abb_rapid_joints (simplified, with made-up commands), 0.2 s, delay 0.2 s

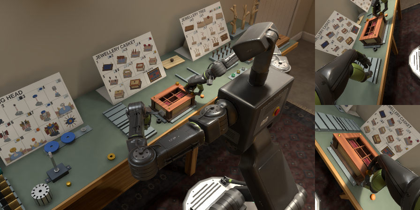R joints 90 49 -112 130 34 -53 78, 413 -92 79, 5 9 -99, 89 44 8, 7, tips 15 31 106, 18 63 108, 7 44 72, -10 40 64, -21 39 58. L joints 73 87 -81 125 95 -48 -15, 371 279 124, -1 -1 -100, -64 77 0, 13, tips 15 -33 124, 23 -61 125, 6 -61 126, -9 -40 66, -21 -39 59. Torso joints 397. Base. Camera -390 886 1125, 56 -50 -67, -67 -74 -1
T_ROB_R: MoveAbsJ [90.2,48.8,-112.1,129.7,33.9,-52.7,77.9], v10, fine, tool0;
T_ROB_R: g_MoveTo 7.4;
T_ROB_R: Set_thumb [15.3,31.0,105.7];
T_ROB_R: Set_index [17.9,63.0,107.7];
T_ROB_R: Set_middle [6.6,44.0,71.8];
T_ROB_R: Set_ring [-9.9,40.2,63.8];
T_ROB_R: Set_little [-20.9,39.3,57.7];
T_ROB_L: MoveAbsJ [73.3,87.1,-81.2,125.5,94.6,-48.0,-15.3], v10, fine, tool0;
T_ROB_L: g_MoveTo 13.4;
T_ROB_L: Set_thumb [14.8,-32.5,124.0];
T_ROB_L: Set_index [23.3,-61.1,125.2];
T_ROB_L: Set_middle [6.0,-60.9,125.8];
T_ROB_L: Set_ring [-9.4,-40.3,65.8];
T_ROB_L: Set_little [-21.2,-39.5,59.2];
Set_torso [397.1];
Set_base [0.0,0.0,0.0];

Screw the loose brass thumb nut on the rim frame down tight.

T_ROB_R: MoveAbsJ [90.5,48.4,-112.4,129.9,33.8,-53.7,79.4], v20, fine, tool0;
T_ROB_R: g_MoveTo 0.0;
T_ROB_R: Set_thumb [19.3,47.0,98.7];
T_ROB_R: Set_index [20.6,46.9,98.9];
T_ROB_R: Set_middle [6.6,44.1,66.9];
T_ROB_R: Set_ring [-9.8,40.1,59.0];
T_ROB_R: Set_little [-19.9,39.3,54.7];
T_ROB_L: MoveAbsJ [73.3,87.0,-81.2,125.5,94.5,-48.0,-15.3], v20, fine, tool0;
T_ROB_L: Set_thumb [14.7,-32.0,124.2];
T_ROB_L: Set_index [23.8,-61.6,125.7];
T_ROB_L: Set_middle [6.0,-60.7,125.7];
T_ROB_L: Set_ring [-9.4,-40.3,65.9];
T_ROB_L: Set_little [-21.0,-39.5,59.2];
Set_base [0.0,-0.1,-0.1];
